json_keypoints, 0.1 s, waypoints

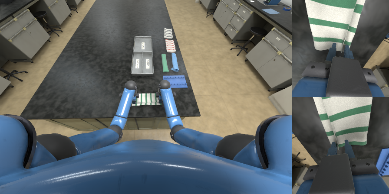R 503 -127 807, 0 0 -100, 100 1 0, 28. L 496 103 807, 0 1 -100, -100 0 0, 28. Base. Head 0 60. Camera 97 0 1569, 50 0 -87, 0 -100 0
{"right": {"points": [502.0, -127.4, 927.4, 478.4, -127.4, 807.3, 526.8, -126.8, 807.5]}, "left": {"points": [496.3, 102.4, 927.1, 471.9, 102.9, 807.2, 520.0, 103.1, 807.0]}, "base": [0.0, 0.0, 0.000], "head": [0.001, 1.046]}

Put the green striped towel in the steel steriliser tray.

{"right": {"points": [500.4, -126.4, 927.5, 476.1, -126.3, 807.6, 524.0, -125.8, 807.5]}, "left": {"points": [494.2, 102.4, 927.8, 469.7, 102.9, 807.9, 517.8, 103.1, 807.8]}}
